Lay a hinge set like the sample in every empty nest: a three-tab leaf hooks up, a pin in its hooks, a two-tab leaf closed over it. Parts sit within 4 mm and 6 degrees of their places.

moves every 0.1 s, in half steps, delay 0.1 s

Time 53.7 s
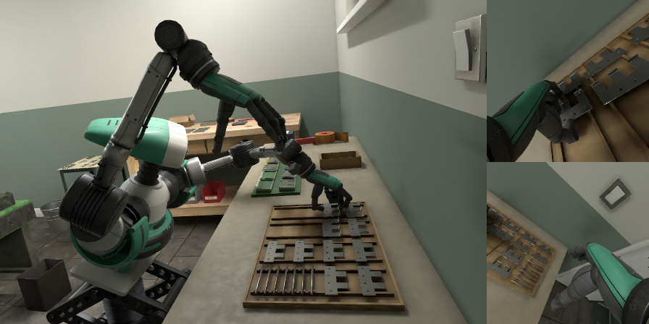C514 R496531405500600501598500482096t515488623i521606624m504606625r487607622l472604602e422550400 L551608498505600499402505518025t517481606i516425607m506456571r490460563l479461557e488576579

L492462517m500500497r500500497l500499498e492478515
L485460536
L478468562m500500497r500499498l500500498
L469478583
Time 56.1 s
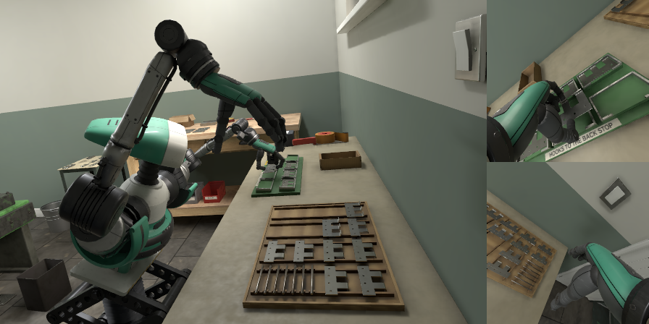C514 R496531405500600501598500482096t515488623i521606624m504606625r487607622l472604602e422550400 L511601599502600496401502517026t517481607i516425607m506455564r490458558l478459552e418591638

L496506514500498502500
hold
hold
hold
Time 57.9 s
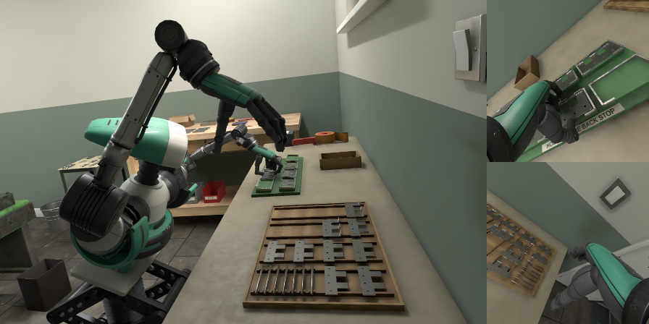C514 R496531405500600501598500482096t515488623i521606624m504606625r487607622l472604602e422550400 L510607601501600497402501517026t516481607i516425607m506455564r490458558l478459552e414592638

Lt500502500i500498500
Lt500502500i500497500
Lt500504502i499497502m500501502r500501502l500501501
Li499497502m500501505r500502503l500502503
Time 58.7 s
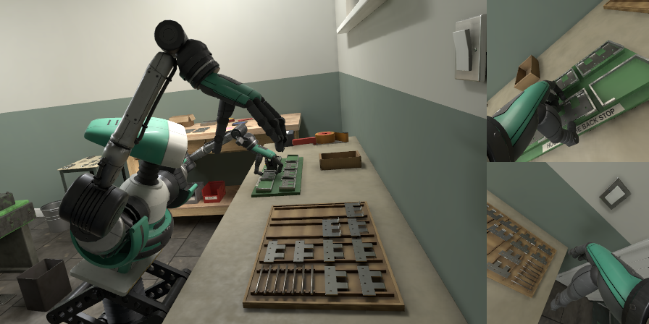C514 R496531405500600501598500482096t515488623i521606624m504606625r487607622l472604602e422550400 L510606601501600497402501517032t516486609i515420609m506457571r490460562l479461556e414592638

L501468496m500500501r500500502l500500501
L505464480m500500502r500500502l500500502
L510468457m500500502r500500502
L515476431m500500502r500500502l500500502
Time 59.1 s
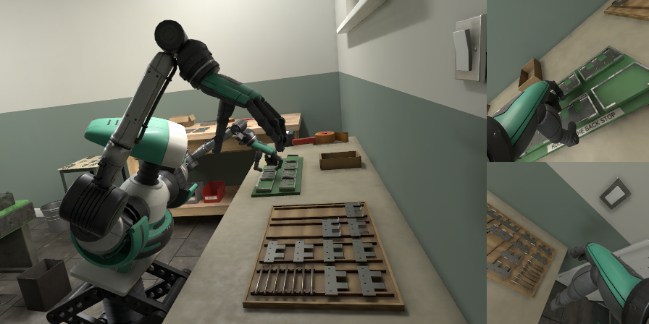C514 R496531405500600501598500482096t515488623i521606624m504606625r487607622l472604602e422550400 L510601600501600497402501517033t516486609i516420610m506457572r490460564l479461557e417591638

L520484410
L524492396
L526498394
L526500394500500498500
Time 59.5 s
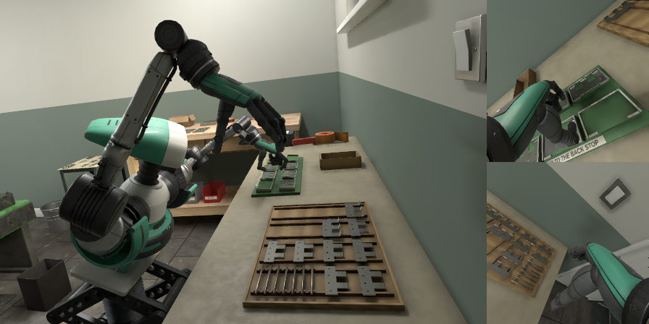C514 R496531405500600501598500482096t515488623i521606624m504606625r487607622l472604602e422550400 L515597579501600497402501517033t516486609i516420610m506457574r490460566l478461559e436586636

L524500396
L524500396e586476463
L526500396e583472454
L526498394500502498500
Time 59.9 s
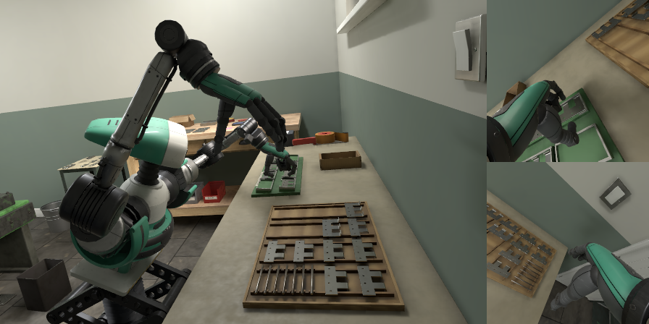C514 R496531405500600501598500482096t515488623i521606624m504606625r487607622l472604602e422550400 L521597557501600497402502517033t516486609i516420610m506457574r490460566l478461559e455581627

L524500394
L524500396500500498500
L524500396
L526500396e560476423
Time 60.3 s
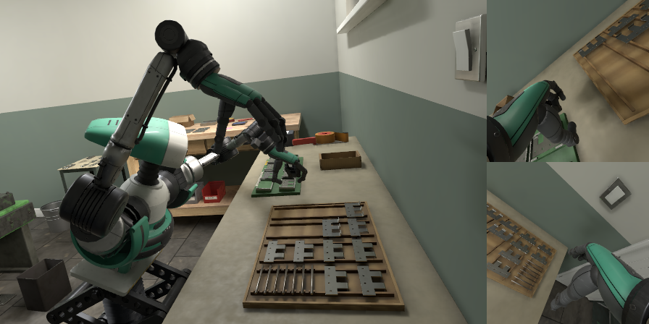C514 R496531405500600501598500482096t515488623i521606624m504606625r487607622l472604602e422550400 L527597535502600498402502518033t516486609i516420610m506457574r490460566l478461559e471577613

L526500396500500498500
L526498396501500496500
L524500394
L526500394
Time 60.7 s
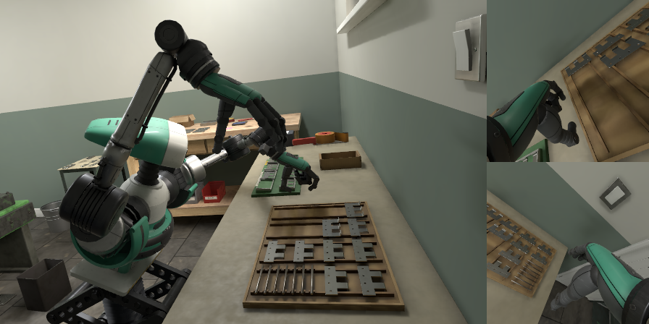C514 R496531405500600501598500482096t515488623i521606624m504606625r487607622l472604602e422550400 L533597512503600499402503518033t516486609i516420610m506457574r490460566l478461559e483573594

L526500396e526482405
L526500396
L526498396499500496500
L525504402
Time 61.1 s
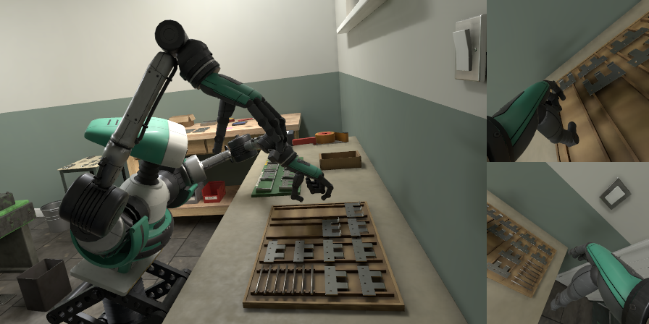C514 R496531405500600501598500482096t515488623i521606624m504606625r487607622l472604602e422550400 L538598490503600499402503518033t516486609i516420610m506457574r490460566l478461559e488570572

L521510414
L519516430500500498500
L515520447
L511520465
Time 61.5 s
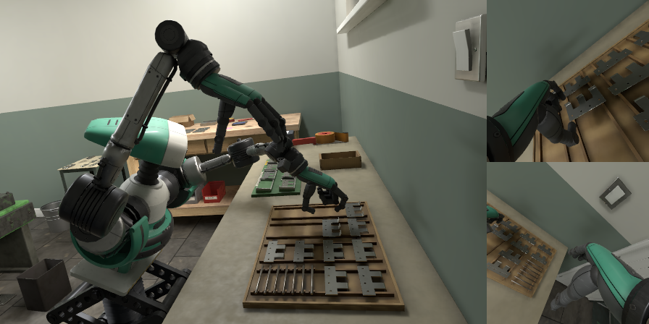C514 R496532405500600501598500482096t515488623i521606624m504606625r487607622l472604602e422550400 L542600474504600499402504518033t516486609i516420610m506457574r490460566l478461559e488571558

L507516479
L503510490
L501504496
hold
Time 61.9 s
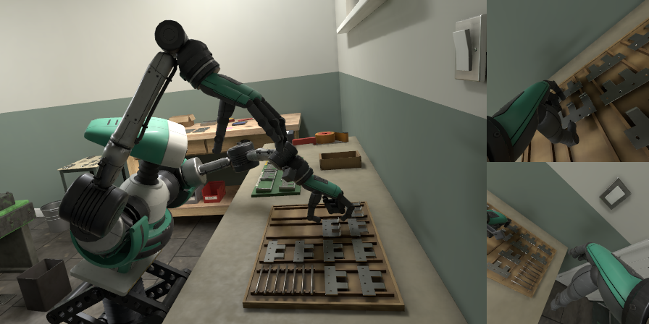C514 R496531405500600501598500482096t515488623i521606624m504606625r487607622l472604602e422550400 L544604468504600499402504518033t516486609i516420610m506457574r490460566l478461559e487573552

L500498502500502498500
hold
L500498500500500500500
L498498500e498492500
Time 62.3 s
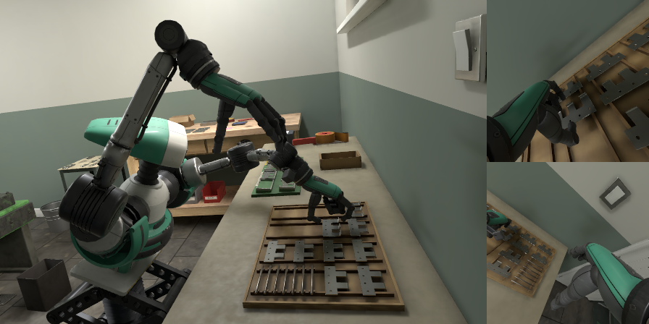C514 R496531405500600501598500482096t515488623i521606624m504606625r487607622l472604602e422550400 L544604468505600499402505518033t516486609i516420610m506457574r490460566l478461559e487573552

hold
hold
hold
L500512500
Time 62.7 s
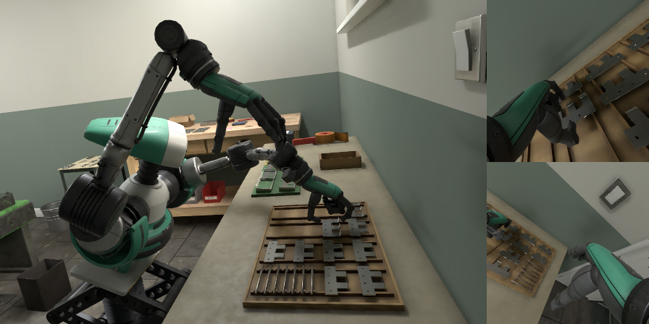C514 R496531405500600501598500482096t515488623i521606624m504606625r487607622l472604602e422550400 L544603468505600499402505518033t516486609i516420610m506457574r490460566l478461559e487572552

L500522500
L500522500
L500516500
L500512500
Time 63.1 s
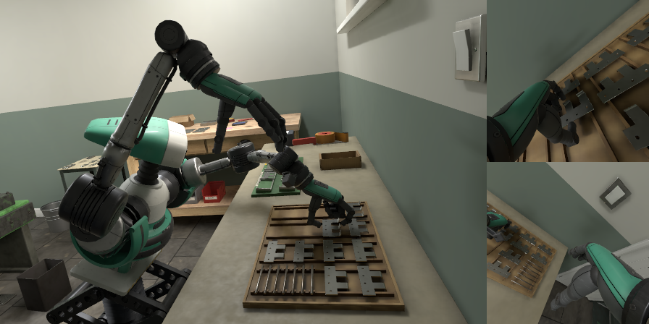C514 R496531405500600501598500482096t515488623i521606624m504606625r487607622l472604602e422550400 L544607468505600499402505518033t516486609i516420610m506457574r490460566l478461559e488574553

L500508500
hold
hold
hold
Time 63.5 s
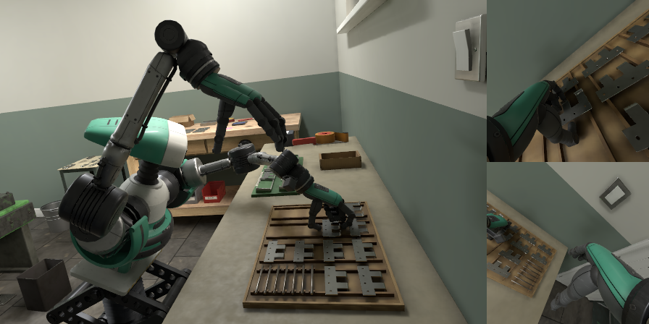C514 R496531405500600501598500482096t515488623i521606624m504606625r487607622l472604602e422550400 L544609468505600499402505518033t516486609i516420610m506457574r490460566l478461559e488574553

Lt501495498i501505498
hold
hold
Lt499501500
Lt499500500i500503499m500500499
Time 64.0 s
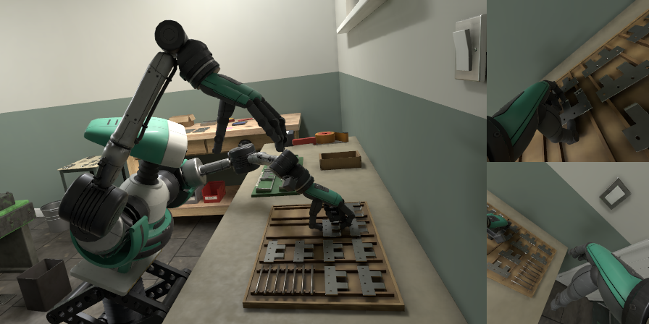C514 R496531405500600501598500482096t515488623i521606624m504606625r487607622l472604602e422550400 L544609468505600499402505518027t516483607i516424608m506457574r490460566l478461559e488574553

Lt499498500i500505498m500500497r500500497l501500497
L498496500t500497500i500504499
L498490500t501495498i501505499m500500497r500500497
L500478502m500500497r500500497l501499498
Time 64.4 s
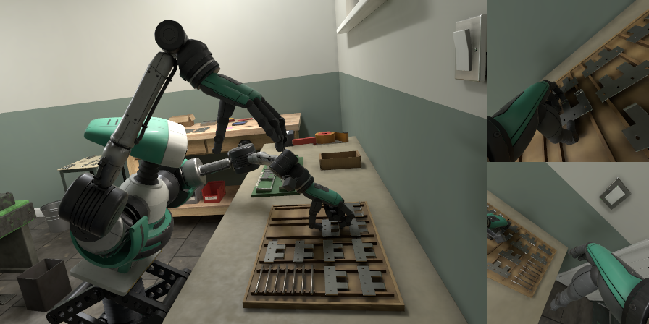C514 R496531405500600501598500482096t515488623i521606624m504606625r487607622l472604602e422550400 L544608468505600499402505518026t516483607i517427607m506456571r490460563l479461556e488574553

L501466506m500500497l501499498
L501460522m500500497r500500497l500500498
L498462544m500500497r500499498l500500498
L499470572m500500497r500499498l500499498e503484571
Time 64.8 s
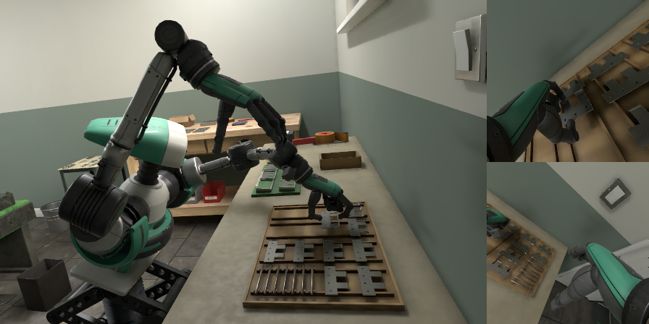C514 R496531405500600501598500482096t515488623i521606624m504606625r487607622l472604602e422550400 L544601473505600499402505518026t517482607i517426607m506456567r490460560l479461554e488572557

L500482597
L500492609
L498496613m500499499r499499499l500499499
L498498613e482510605
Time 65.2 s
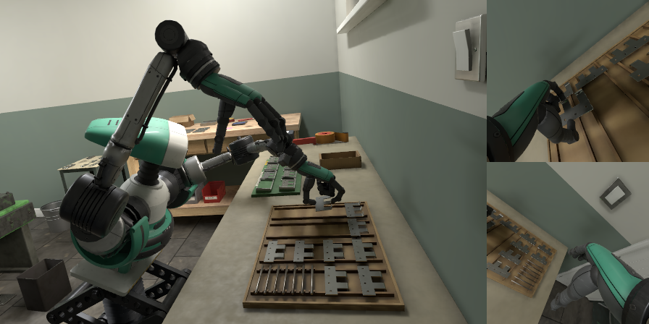C514 R496531405500600501598500482096t515488623i521606624m504606625r487607622l472604602e422550400 L544599491505600499402505518026t517482607i517426607m506456565r491459559l479459553e488571572

L499498613500500502500e475506600
L499498613
L499500613
L500500611
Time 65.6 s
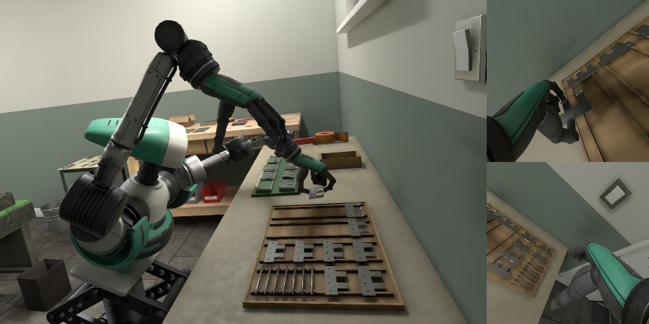C514 R496531405500600501598500482096t515488623i521606624m504606625r487607622l472604602e423550400 L544598518505600498402505518026t517482607i517426607m506455564r490459558l479459552e481575598

L500500611
L500498611500500502500e450512574
L499498613
L500498611
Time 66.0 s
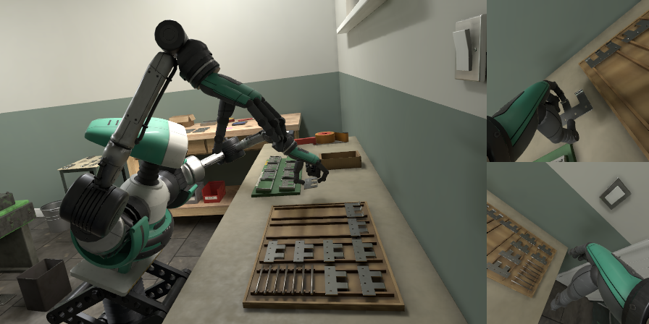C514 R496531405500600501598500482096t515488623i521606624m504606625r487607622l472604602e422550400 L543599539504600498402505518026t517482607i517426607m506455564r490459558l479459552e473577611

L498498611
L500498611
L500498611500500502500
L500498611
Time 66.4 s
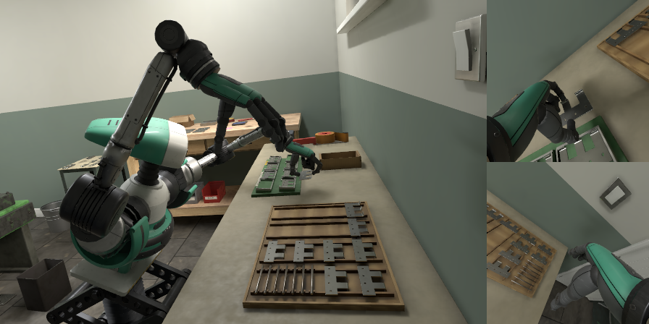C514 R496531405500600501598500482096t515488623i521606624m504606625r487607622l472604602e422550400 L543599566504600498402504518026t517482607i517426607m506455564r490459558l479459552e458582625

L500498611
L500498611
L501498613500498502500
L501498613
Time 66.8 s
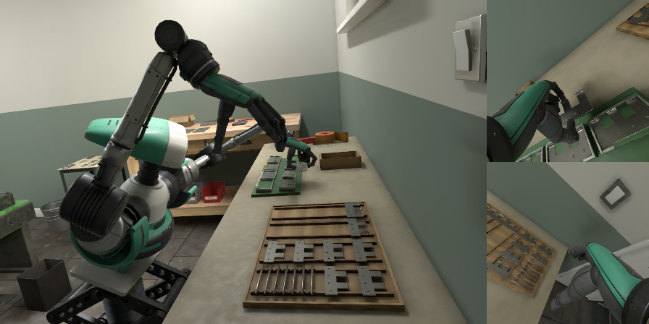C514 R496531405500600501598500482096t515488623i521606624m504606625r487607622l472604602e422550400 L542599587503600498402503518026t517482607i517426607m506455564r490459558l479459552e450584630

L500498611
L500498611
L500498611
L499498613
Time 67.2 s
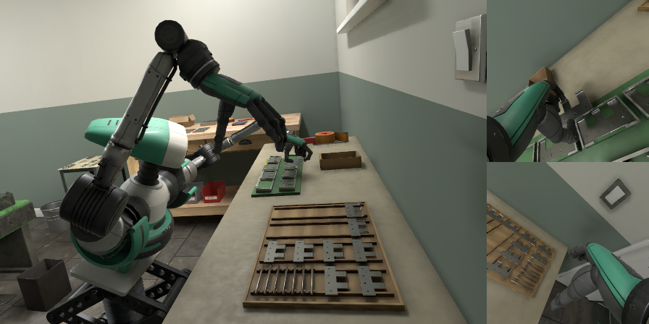C514 R496531405500600501598500482096t515488623i521606624m504606625r487607622l472604602e422550400 L542598610502600497402503518026t517482607i517426607m506455564r490459558l479459552e443586633

L499498613
L502498611
L502498611
L501500605
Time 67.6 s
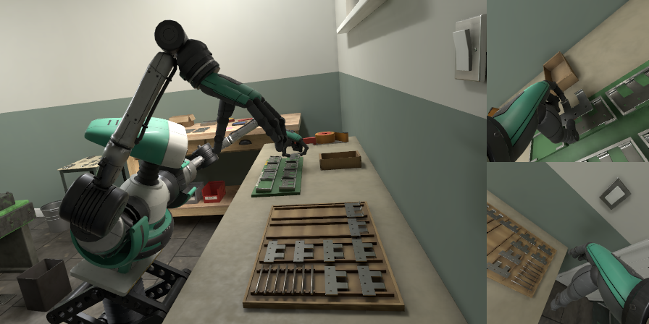C514 R496531405500600501598500482096t515488623i521606624m504606625r487607622l472604602e422550400 L542599637502600497402503518026t517482607i517426607m506455564r490459558l479459552e442586634

L500506595e519490492
L500510577502498500500e517490494
L498512560e515492494
L499514542e515496496
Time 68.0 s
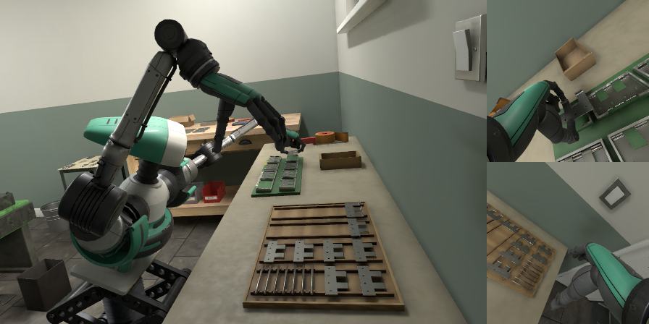C514 R496531405500600501598500481096t515488623i521606624m504606625r487607622l472604602e422550400 L541601654502600497402502517026t517482607i517426607m506455564r490459558l479459552e446584632

L501510526e510498497
L500506514e506498499
L499502506e504500501
L500498502500500500500e502498500
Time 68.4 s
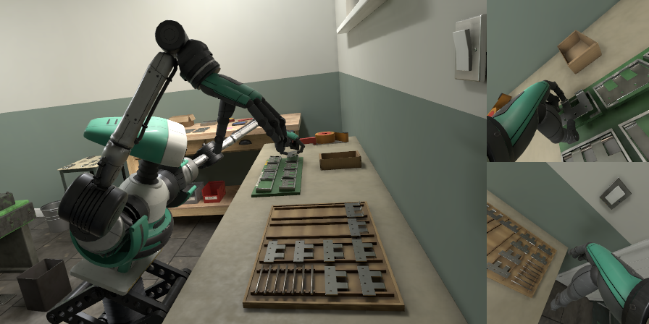C514 R496531405500600501598500482096t515488623i521606624m504606625r487607622l472604602e422550400 L541603658502600497402502517026t517482607i517426607m506455564r490459558l479459552e447584631

hold
L500498498
hold
L498502498
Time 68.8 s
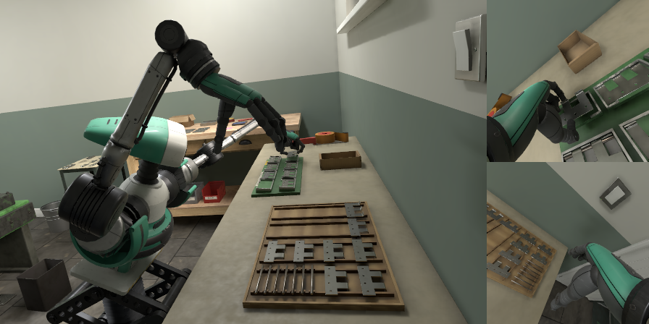C514 R496531405500600501598500482096t515488623i521606624m504606625r487607622l472604602e422550400 L541603658501600497402502517026t517482607i517426607m506455564r490459558l479459552e448583631

L499510496498500502500
L499514496496498501500
L498514498
L498510500
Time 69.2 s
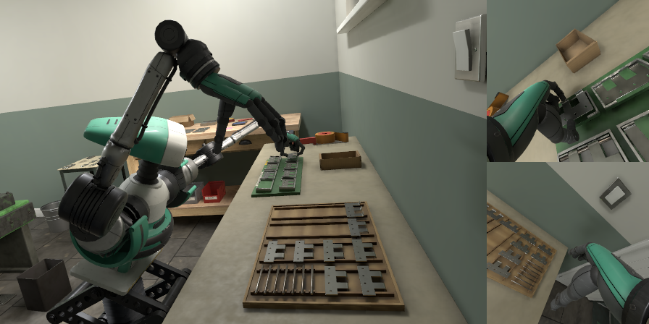C514 R496531405500600501598500482096t515488623i521606624m504606625r487607622l472604602e422550400 L541605657501600495401502517026t517482607i517426607m506455564r490459558l479459552e447584632

L498508500
L500504500
L500502500
hold
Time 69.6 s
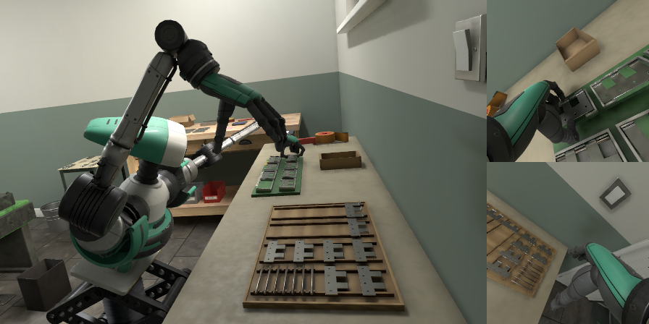C514 R496531405500600501598500482096t515488623i521606624m504606625r487607622l472604602e422550400 L541607657501600495401502517026t517482607i517426607m506455564r490459558l479459552e446585632

hold
hold
Lt500498499i500502500
L500500500t500499500i500501500
Lt499501500i500499500
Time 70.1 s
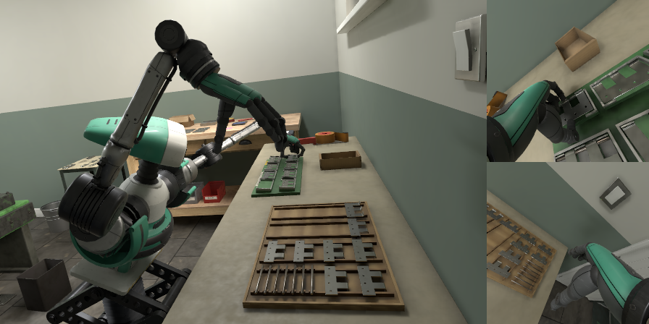C514 R496531405500600501598500482096t515488623i521606624m504606625r487607622l472604602e422550400 L541607657501600495401502517026t517482607i517426608m506455564r490459558l479459552e446585632

Lt499502500i500498499
Lt500503501i500498500
Lt499504503i499496502m500500502r500500501l500501501
Lt500503502m500501505r500501504l500502503
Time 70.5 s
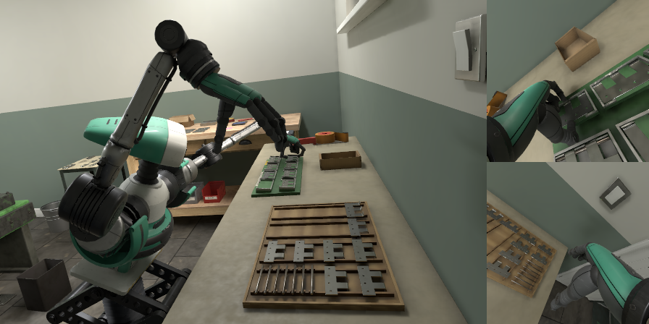C514 R496531405500600501598500482096t515488623i521606624m504606625r487607622l472604602e422550400 L541607657501600495401502517030t516484608i517424607m506455564r490459558l479459552e446585632

Lm500500506l501502503
L498496500m500501505r500501504l501502503
L500490500t500501500l500500502
L500480500r500500502l500500502
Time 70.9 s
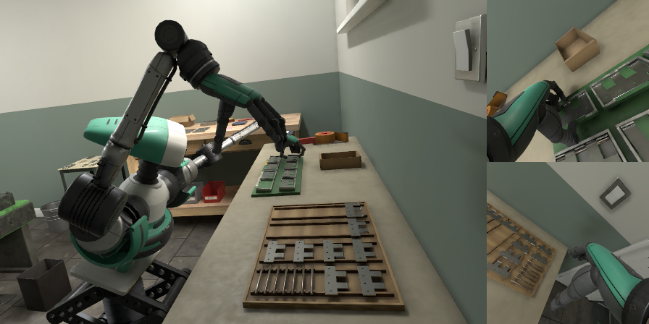C514 R496531405500600501598500482096t515488623i521606624m504606625r487607622l472604602e422550400 L541606657501600495401501517033t516486609i516421609m506456571r490460562l479461556e446585632

L500468498m500500502r500500502
L500458486m500500502r500500502l501500502
L504452468m500500502r500500502
L507458442l500500502
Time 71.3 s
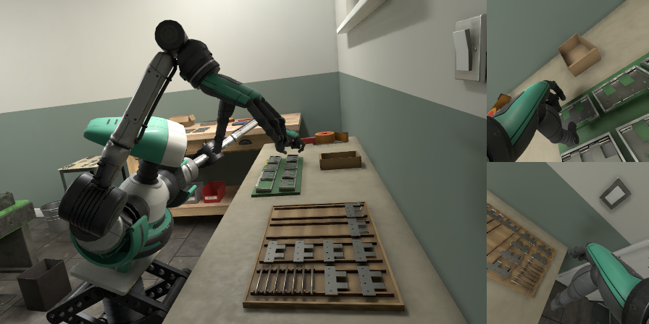C514 R496531405500600501598500482096t515488623i521606624m504606625r487607622l472604602e422550400 L542598654501600495401502517032t516486609i516421609m506457573r490460565l479461558e448583631

L511470415m500500501r500500501
L511484399l500500501
L512494395
L514498393
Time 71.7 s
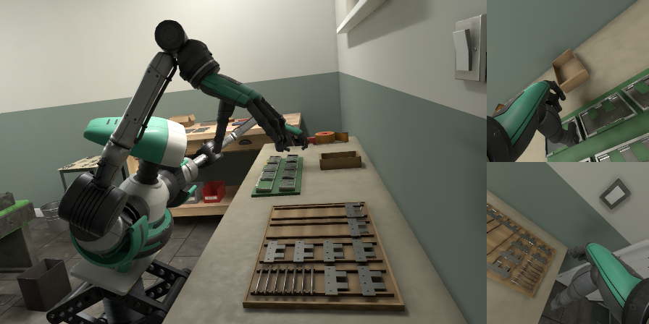C514 R496531405500600501598500482096t515488623i521606624m504606625r487607622l472604602e422550400 L544594635501600496401502516032t516486609i516421609m506457574r490460566l478461560e447584632

L514500393
Re500500502 L514500393500502498500e509494495
L512500393
L512498395
